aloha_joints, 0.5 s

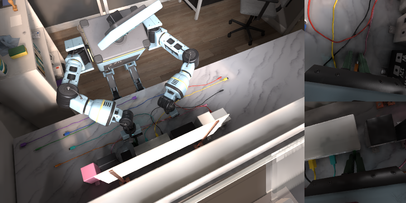R joints 140 22 -120 85 83 -57 67, 666 -133 42, 41 -1 -91, 0 -100 1, 8. L joints 129 22 -107 85 84 -97 151, 571 191 18, 0 42 -91, 100 -2 0, 19. Torso joints 292. Base. Camera 981 -167 1069, -45 21 -87, 42 91 0
[2.249, 0.386, -1.870, 1.484, 1.462, -1.697, 2.641, 0.17, 2.437, 0.389, -2.088, 1.487, 1.446, -0.995, 1.171, 0.07, 0.292, 0.000, 0.000, 0.000]

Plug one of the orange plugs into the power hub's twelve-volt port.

[2.233, 0.352, -1.865, 1.415, 1.454, -1.691, 2.609, 0.17, 2.438, 0.392, -2.088, 1.491, 1.438, -0.991, 1.175, 0.00, 0.292, 0.000, 0.000, 0.000]
